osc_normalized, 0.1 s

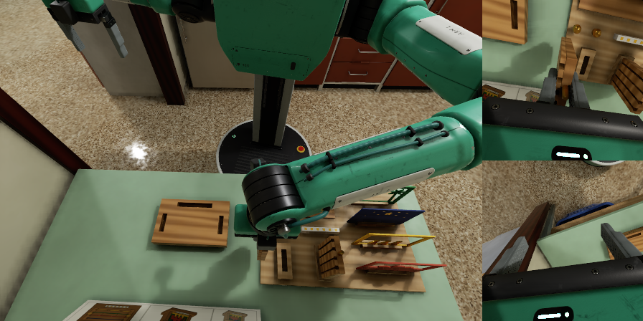R 345 -388 336, 0 0 -100, 0 100 0, 110. L 637 86 154, 0 0 -100, -21 98 0, 18. Base. Camera 768 82 656, -51 -15 -85, -25 97 -2

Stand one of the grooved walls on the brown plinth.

[0.000, 0.000, 0.000, 0.000, 0.000, 0.000, -1.00, -0.034, -0.131, -0.001, 0.000, 0.000, 0.000, 1.00, 0.000, 0.000, 0.000]
